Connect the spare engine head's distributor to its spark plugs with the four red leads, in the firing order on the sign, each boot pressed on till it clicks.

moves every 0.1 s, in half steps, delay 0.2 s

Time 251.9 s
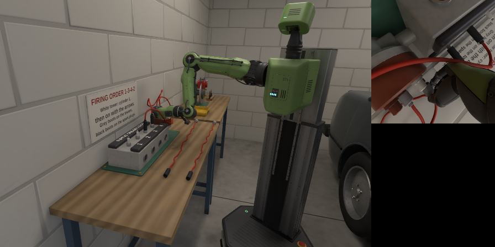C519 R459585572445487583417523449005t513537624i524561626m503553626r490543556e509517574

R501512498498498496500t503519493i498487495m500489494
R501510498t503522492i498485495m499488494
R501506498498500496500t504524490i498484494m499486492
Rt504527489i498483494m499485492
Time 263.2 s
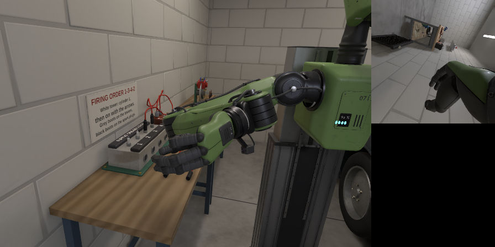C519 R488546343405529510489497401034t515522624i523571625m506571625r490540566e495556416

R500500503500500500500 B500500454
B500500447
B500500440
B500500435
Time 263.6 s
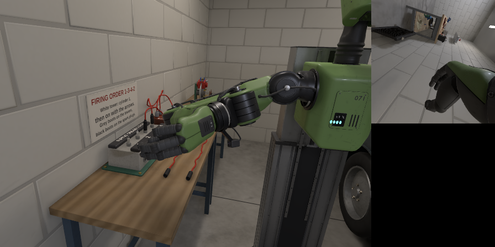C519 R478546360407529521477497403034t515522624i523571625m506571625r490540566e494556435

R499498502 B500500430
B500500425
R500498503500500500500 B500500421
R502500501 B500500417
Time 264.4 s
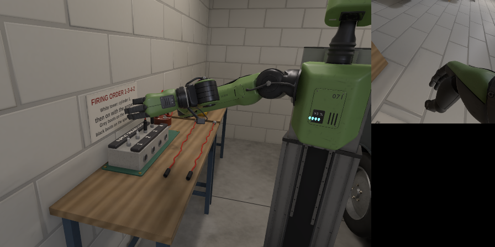C519 R461546421423529556440497420034t515522624i523571625m506571625r490540566e504555481

B500500412
B500500414
B500500416
B500500419
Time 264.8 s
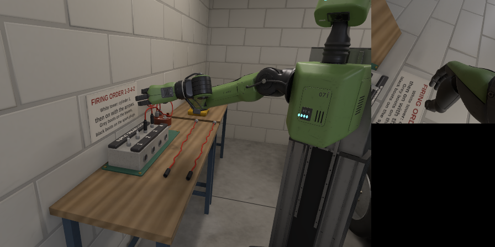C519 R465546466442529576420497440034t515522624i523571625m506571625r490540566e525555514

B500500423
B500500427
B500500432
B500500438
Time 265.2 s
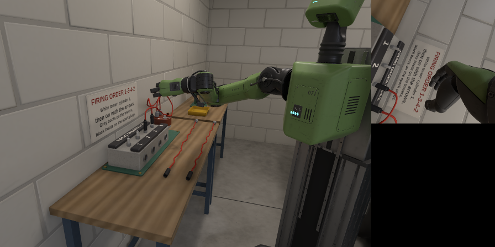C519 R475546497458529586410497457034t515522624i523571625m506571625r490540566e541555529

B500500444
R498500499 B500500451
B500500458
B500500465
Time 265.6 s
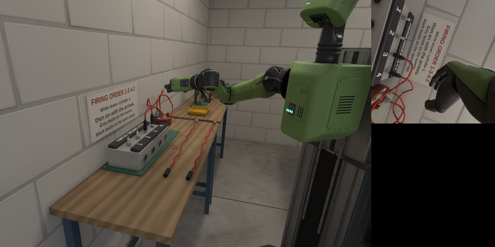C519 R491546524476529593403497476034t515522624i523571625m506571625r490540566e563555544

R500498497 B500500473
B500500481
B500500490
R498500499
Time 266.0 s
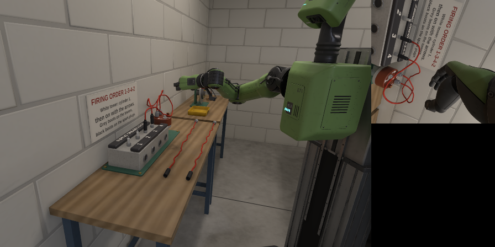C519 R500546536485529595401497485034t515522624i523571625m506571625r490540566e573556548

hold
R498500499500500500500
hold
hold
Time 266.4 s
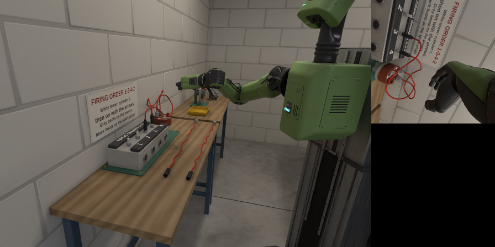C519 R501546537486529595401497486034t515522624i523571625m506571625r490540566e573556548

hold
R487482497500496503500t500502500i500499500m500499500
R471468495502492504500t501511498i500495499m500495498r500500498
R445470489501484508500t500504500i500498500m500498500r500499500
R424484486500476510500t501513497i500494499m500493498r500500498
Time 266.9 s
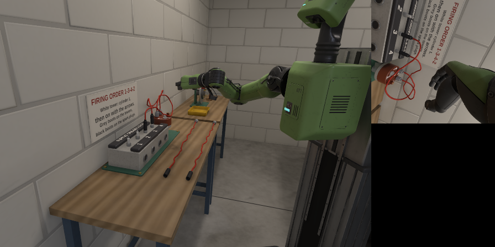C519 R499543537484529594401496485032t515523624i523570625m506570625r490540566e571558546

R411496486497472513500t500501500i500499500m500499500r500500501
R406506487494472513500t500496501i500501501m500501501
R410528488495474509500t499492502i500503501
R421552491498474503500
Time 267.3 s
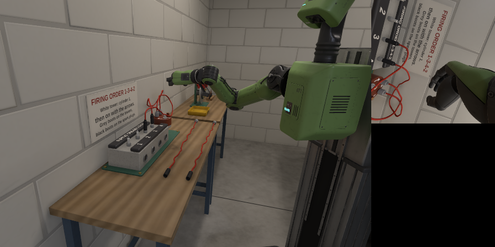C519 R483541534467528590406489469018t516533623i523566625m506565624r490540565e566565541

R445580495505474497500m500501500
R468598498510474490500
R488608499513472487500
R497608500511472486500
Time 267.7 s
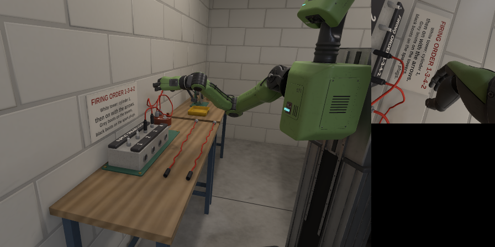C519 R468552532452528583412488453028t515526625i523569626m506568625r490540566e570571539

R502604504510472487500
R502596507507474488500
R500580513505478491500
R494560518504484495500
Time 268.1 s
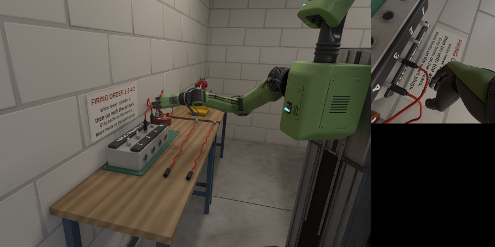C519 R466574533439526575423500437028t515525625i523569626m506568625r490540566e580569543

R488538521503490500500
R487522520
R492510514499498502500
hold
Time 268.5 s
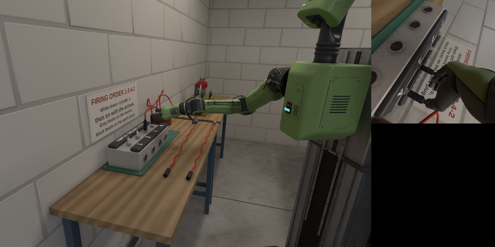C519 R464585536432526569430504429028t515525625i523569626m506568625r490540566e583570543

hold
hold
hold
hold
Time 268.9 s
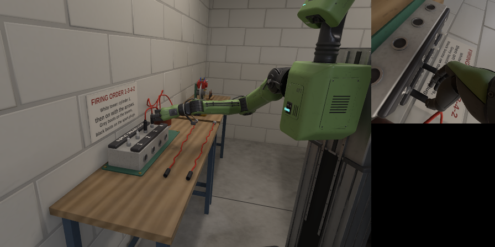C519 R464585537432526568430503429028t515525625i523569626m506568625r490540566e583569543

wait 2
R487502513500500503500
R476504524503500505500
R472506529502500507500
R475506526501500506500
R481504521501502506500
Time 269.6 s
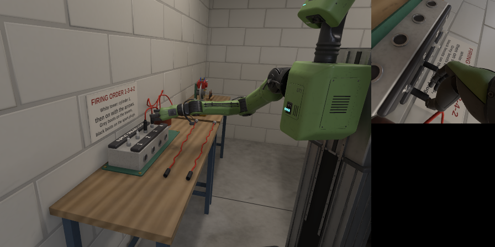C519 R461586541431523569430502429028t515525625i523569626m506568625r490540566e581572542

R486502514
hold
hold
hold
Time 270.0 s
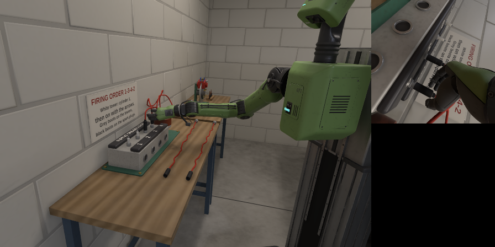C519 R457587544431521569429500429028t515525625i523569626m506568625r490540566e579574540

Rt500505500i500495500m500496500
Rt500506500i500494500m500495500
Rm500495500
Rt500505500i500494500m500495500
Rt500505500i500494500m500495500
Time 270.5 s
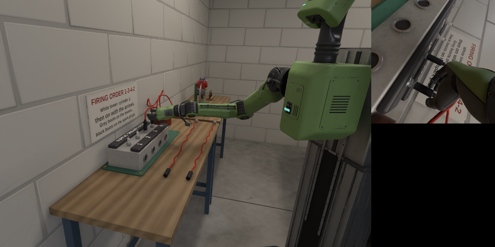C519 R457587545431521569429500429022t515529625i523565626m506565625r490540566e579574540

Rt500500499i500499500m500495500
Rt500500499m500495500
R499500502m500495500
Rm500495500
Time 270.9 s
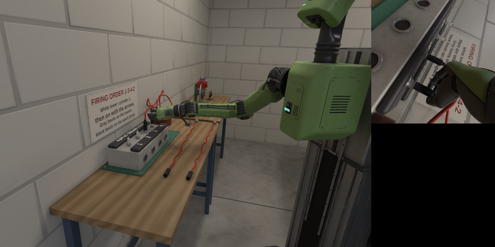C519 R457587544431521569429500429015t515531625i524562627m506559625r490540566e579574540

R500500500t501509498i499493498m500496498r500500499
Rt502518494i499488496m500493495r500500497
Rt502525491i498485495m499490494
Rr500500497
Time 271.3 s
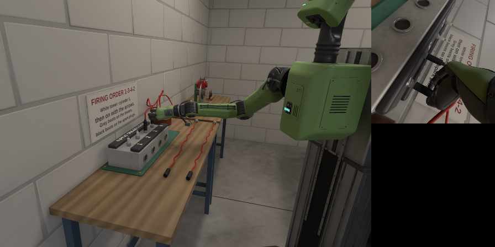C519 R457587544431521569429500429012t515531624i524561626m506556626r490540565e579574539

Rt503526490i497485495m499489495r500500497
Rt503528488i497483494m499488494
Rt504532486i497481493m499486493r500500497
Ri497480492m500486492r500501497
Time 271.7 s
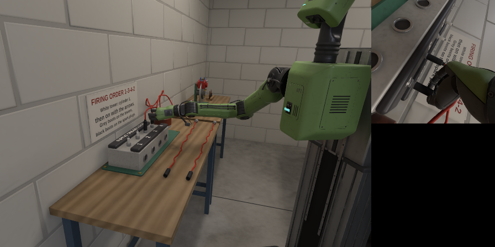C519 R457587545431521569429500430010t515533624i524561626m506555625r490540561e579574539

hold
Rt504532485r500501498
hold
R502506501t502534485i494480493m496486493r500501498
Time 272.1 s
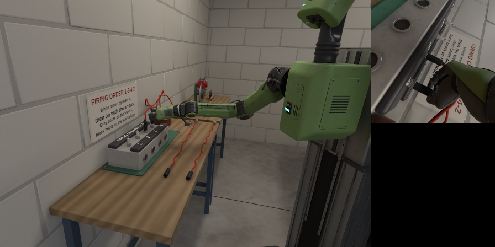C519 R457586544431520569429500429009t516534624i526561626m509554624r490541558e579574539

R502510501500498500500
R503516502
R505522504500498497500i494479492m496485492r500501499
R503528505500498497500
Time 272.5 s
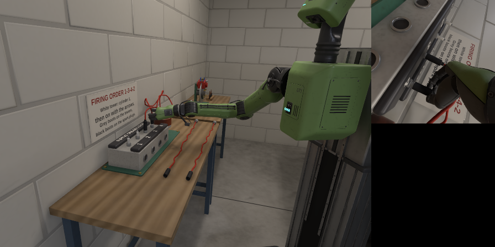C519 R456586544430520569430499429008t516534624i526560626m509554625r490542556e579574539

R504530508500496497500
R504532508500496497500t506535484i495479491m501484491
R505536509
R504536508498498496500
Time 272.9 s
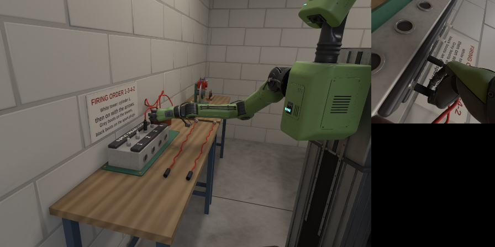C519 R457588544428519566432499427008t512534624i525560626m502553625r490543555e580574539

R504528508
hold
hold
R499510504499508494500
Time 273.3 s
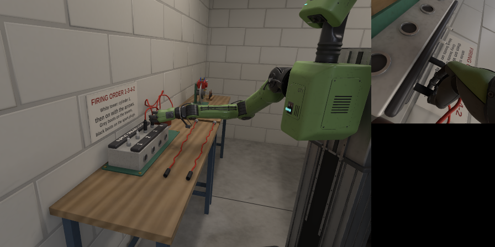C519 R457589544426519565434499425008t513533624i525560626m506553625r490543555e580575539

R496492502499512494500
R496490502
R499492502
hold
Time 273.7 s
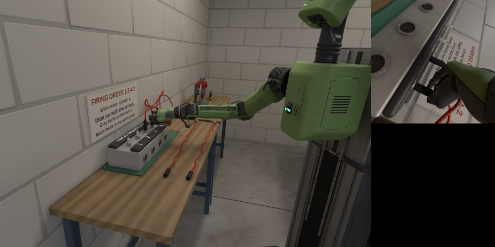C519 R457589544430521568431500428008t515533624i526560626m506553625r490543555e579575539

hold
Rt504532486i495481493m499488493r500500501
Rt502517494i497491496m499499497r500498505
Rt500499499i497503499m499511500r500497507
Rt498492500i497507499m498515501r500499505
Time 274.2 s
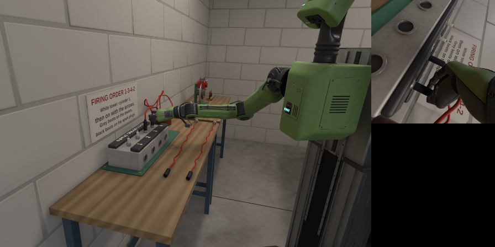C519 R457588544430521569430500429008t516533624i527561626m508553625r490543556e579575539

Rt499491500i498507499m500514500r500499506
R500498497500500500500t499491500i499506499m500508500
Rt500497500i500502500m500502500r500499504
R500500500
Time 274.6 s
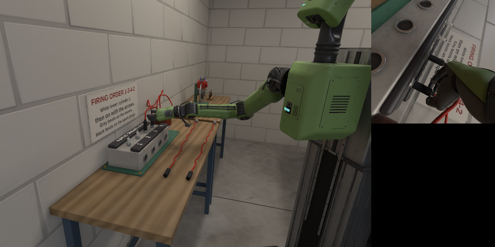C519 R457588545430521569430500429024t515528624i524566625m507566625r490541562e579575539

R507496495500500497500
R520490488499502494500t500501500
R532478479499504492500
R541464474497508490500
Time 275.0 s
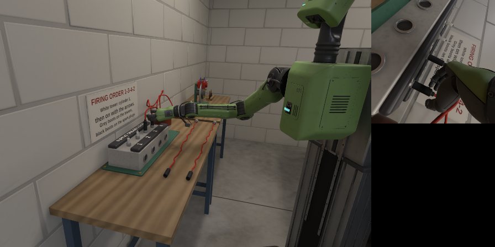C519 R457587544431521569430500429029t515525624i524569625m507569625r490540566e580573540

R546456470497512490500
R549456467496516492500
R550462466489520494500
R551472464482524496500
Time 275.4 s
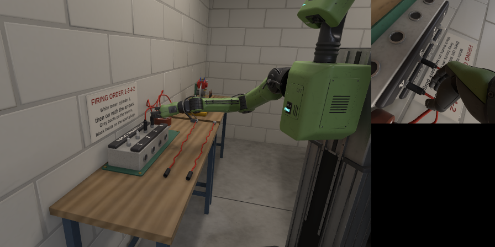C519 R466580539437527573425504434028t515525624i524569625m507569625r490540566e582563547

R548488462476524499500
R541504461470522502500
R532518459466518501500
R525524456465516503500
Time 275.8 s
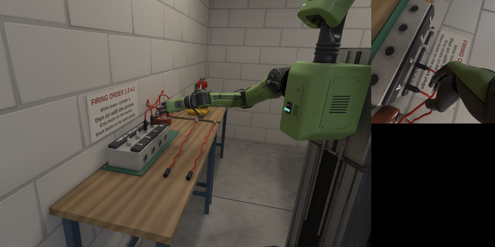C519 R477576531449538577416497446028t515525624i524569625m507569625r490540566e582564547

R519528454462514503500
R517530452462514503500
R514532450463512502500
R511532447463510502500
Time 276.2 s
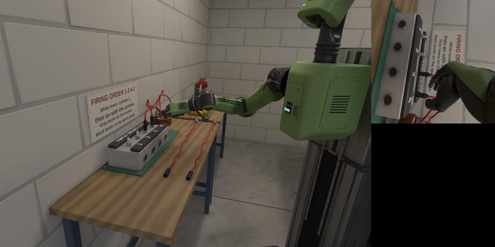C519 R482581523456554572411485457028t515525624i524569625m507569625r490540566e582573541

R507530442463510502500
R507528439463510502500
R507526437463510499500
R506524434464512494500
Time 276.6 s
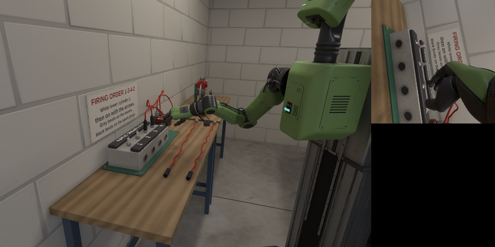C519 R485589510461573556408473472028t515525624i524569625m507569625r490540566e582589527

R507524437465514490500
R507522442465516490500
R510520449466516491500
R511520450466516491500
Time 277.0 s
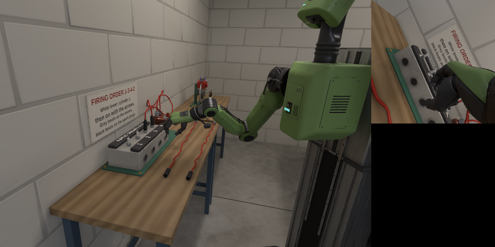C519 R486595497469587538405472488028t515525624i524569625m507569625r490540566e578599511

R511518447466516491500
R508520445465516490500
R506522444465516490500
R506526444466516491500
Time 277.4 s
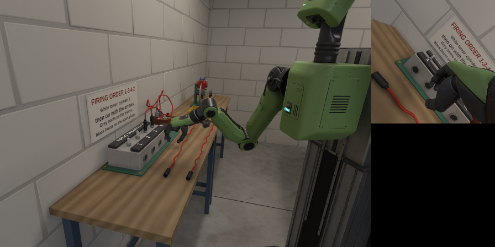C519 R489598487477595521403476504028t515525624i524569625m507569625r490540566e576602502

R504532447469514491500
R498538450473510492500
R495542461479508494500
R495544473487504494500
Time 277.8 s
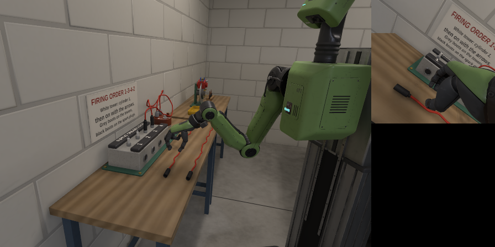C519 R490605473486599497403487520028t515525624i524569625m507569625r490540566e575606488

R496534486492502497500
hold
R498504499
hold
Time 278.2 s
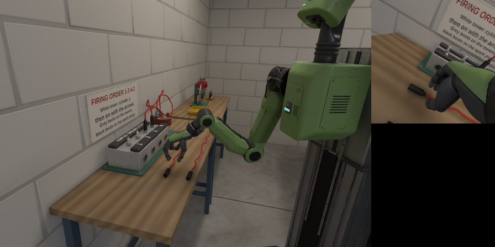C519 R489613468489599489403492524028t515525624i524569625m507569625r490540566e578608484

hold
R488510496499498502500
R476520491
R475530490497498500500
R481534492
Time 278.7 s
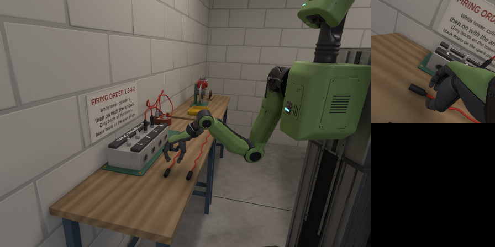C519 R488614467489599488403492524028t515525624i524569625m507569625r490540566e577608483

R488534496
R494530498500498500500
R497526498
R498520499
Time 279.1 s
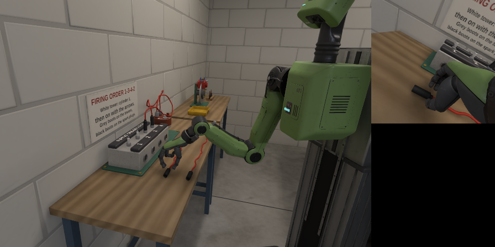C519 R484620466489599487403492523028t515525624i524569625m507569625r490540566e578608482

hold
hold
hold
Rt500503501i500496500m500496500
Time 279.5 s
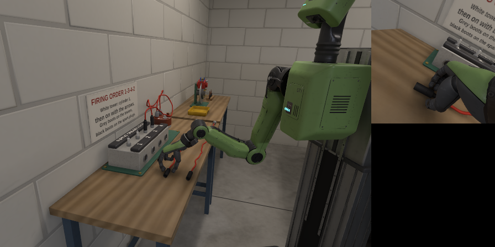C519 R484623466489599487403492522028t515525624i524569625m507569625r490540566e579608482

Ri500495500m500495500
Rt500504500i500495500m500495500
Rt500506500i500495500m500495500
Rt500507500i500495500m500495500
Ri500495500m500495500
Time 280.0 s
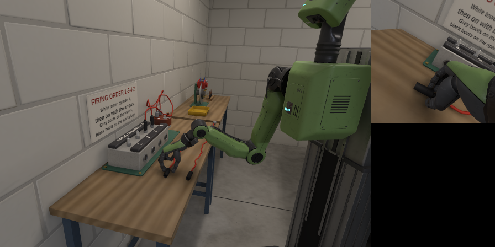C519 R484623466489599487403492522022t515527625i524564625m507564625r490540566e579608482

Rt500507499i500494500m500495500
Rt500502499i500499500m500495500
Rm500494500
Rt501510497i499494498m500497498r500500499
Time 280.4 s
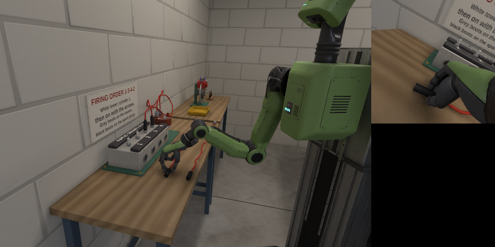C519 R484623466489599487403492522014t515530625i524560626m507559626r490540566e579608482

Rt502521494i498489496m499494496r500500497
Rt503531489i497485494m499489493
Rt503531488i497484494m499488493r500500497
Rr500500497
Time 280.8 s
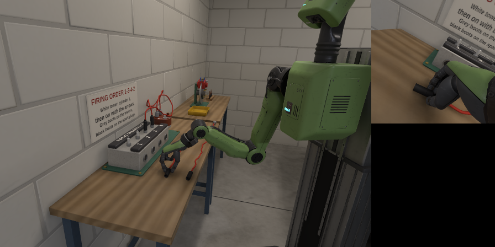C519 R484623466489599487403492522010t515532624i524559626m506556625r490540564e579608482

Rr500500497
Rr500500497
Rt503528488m498488494r500500497
R499502502
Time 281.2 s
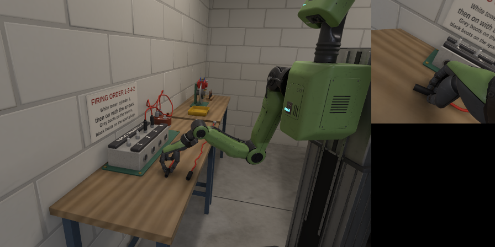C519 R484624466489599487403492522007t515535624i525558626m507556625r490540560e579608482

R497484500502500501500t503528488i496485494r500501498
R494462501503498502500
R488438503509492507500
R481428505517484511500r500501498
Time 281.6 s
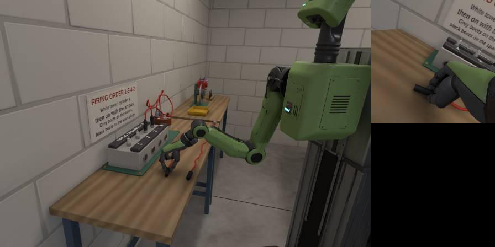C519 R483622466489599487403492522007t514535624i525558626m506556625r490541558e578608482

R477430507522480515500
R474438507523478516500
R474446510525478517500r500502499
R473452512525478517500
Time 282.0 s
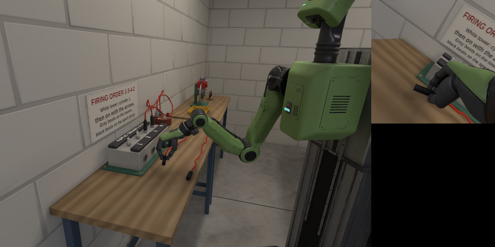C519 R479608468481598497402482509007t514535624i524558626m506556625r490542556e572606482

R473456512526480518500
R473458512528480517500
R473460512528480517500
R471462511528482517500
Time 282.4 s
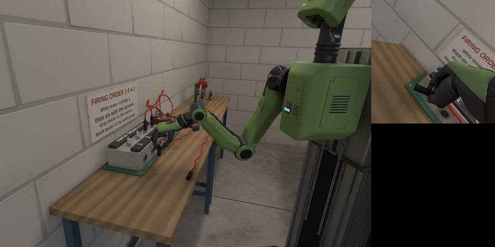C519 R473598470469594512405470490007t514535624i524558626m506556625r490544555e567605484

R473462512528482517500
R473460512529484518500
R473460512529484518500
R473460512531486519500
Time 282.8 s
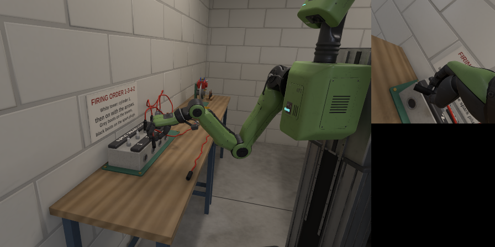C519 R466588474454584527413462469007t514535624i524558626m506556625r490544555e563603485

R473458512531486519500
R471456511531488519500
R467450512531490519500
R462448513530490521500
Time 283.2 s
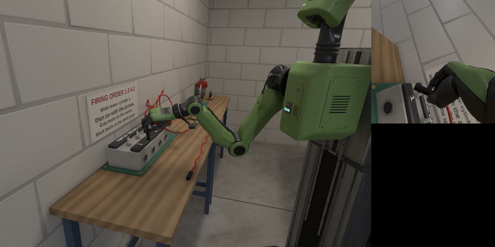C519 R460579476440570538422460452007t514535624i524558626m506556625r490544555e560601487

R459458511531490519500
R461472507532490518500
R466486504534490514500
R473494502536490513500
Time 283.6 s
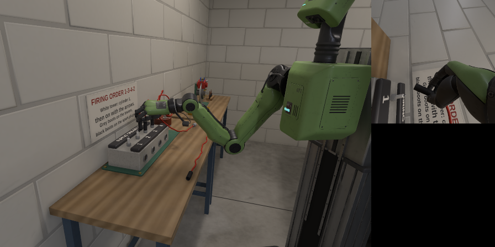C519 R451570479429552547431462438007t514535624i524558626m506556625r490544555e555599487

R479500501534492512500
R480504502534492512500
R479510501534492512500
R479516501533494510500
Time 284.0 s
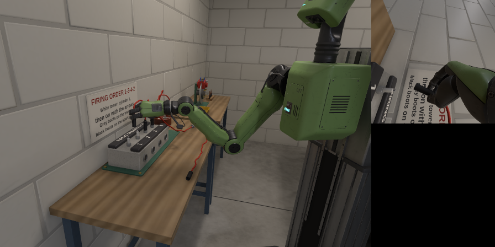C519 R446569480422533553438473426007t515535624i524558626m506556625r490544555e555599486

R480524502529494508500
R482532501525496507500
R483540502516496505500
R488538503510498503500
